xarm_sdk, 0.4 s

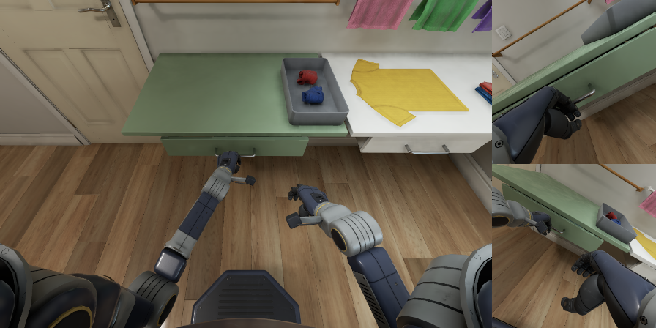R 340 -145 808, 7 20 -98, 100 0 7, 57, tips 15 11 124, 21 82 125, 4 83 125, -12 83 121, -28 85 109. L 572 33 700, 39 -21 -90, -92 0 -39, 3, tips 15 -38 124, 21 -56 126, 4 -57 125, -13 -57 121, -27 -58 109. Base. Head 0 55. Camera 103 0 1380, 57 0 -82, 0 -100 0
right.set_servo_cartesian([339.6, -144.9, 808.3, 176.0, -11.8, 90.9])
right.set_gripper_position(505)
right.move_thumb(15.0, 10.7, 124.2)
right.move_index(20.9, 82.3, 124.9)
right.move_middle(3.5, 83.0, 125.0)
right.move_ring(-12.3, 83.2, 121.3)
right.move_little(-27.8, 85.0, 109.5)
left.set_servo_cartesian([572.1, 33.0, 700.4, -156.3, -11.3, -94.9])
left.set_gripper_position(29)
left.move_thumb(15.3, -38.1, 124.1)
left.move_index(21.0, -56.2, 125.6)
left.move_middle(4.1, -56.6, 124.8)
left.move_ring(-12.8, -56.6, 121.4)
left.move_little(-27.3, -58.2, 109.2)
base.move(0.0, 0.0, 0.0)
head.move(0.0, 55.0)

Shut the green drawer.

right.set_servo_cartesian([339.8, -144.9, 808.2, 176.1, -11.8, 90.8])
right.set_gripper_position(504)
right.move_thumb(15.1, 10.7, 124.2)
right.move_index(20.9, 81.8, 124.9)
right.move_middle(3.6, 82.3, 125.0)
right.move_ring(-12.3, 83.4, 121.3)
right.move_little(-27.7, 85.0, 109.5)
left.set_servo_cartesian([579.2, 32.6, 700.4, -156.4, -11.3, -94.9])
left.set_gripper_position(39)
left.move_thumb(15.4, -37.9, 124.1)
left.move_middle(4.1, -57.3, 126.1)
left.move_little(-27.4, -58.1, 109.2)
base.move(0.1, 0.0, 0.0)
